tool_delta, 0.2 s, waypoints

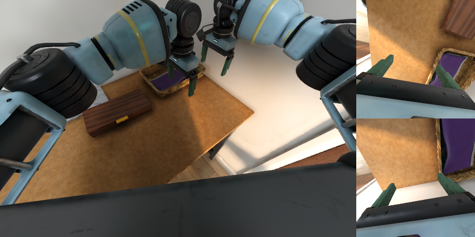R 150 333 498, -1 100 0, -60 -1 80, 110. L 10 334 383, 0 100 0, -60 0 80, 110. Base. Head -7 56. Camera 507, 0 83 56, 100 0 0

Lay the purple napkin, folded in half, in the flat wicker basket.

done
